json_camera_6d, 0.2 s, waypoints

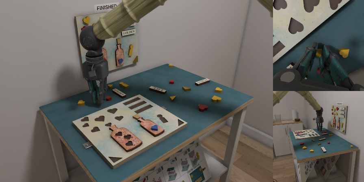R -147 23 889, 2 88 48, -96 -12 26, 16. Base. Camera 477, -2 -88 -47
{"arm": {"position": [-0.147, 0.023, 0.889], "rotation": [-0.280, 0.463, -0.841, -0.960, -0.116, 0.256], "gripper": 0.016}, "base": [0.000, 0.000, 0.000]}

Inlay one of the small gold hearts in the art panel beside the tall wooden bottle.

{"arm": {"position": [-0.142, 0.011, 0.871], "rotation": [-0.211, 0.470, -0.857, -0.977, -0.082, 0.195], "gripper": 0.011}, "base": [0.000, 0.000, 0.000]}
